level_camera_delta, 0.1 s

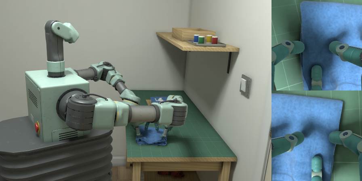R 164 630 1372, -17 87 47, 81 39 -43, 44, tips 0 -30 146, 26 15 147, -26 15 147. L 47 630 1379, 24 86 44, 87 -39 29, 44, tips 0 30 146, 26 -15 147, -26 -15 147. Base. Camera 672, 1 28 96, 100 -3 0

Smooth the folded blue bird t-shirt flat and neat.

R500500499500500500501t500500500i500500500m500500500 L501500499500500500501t500500500i500500500m500500500 B500500500
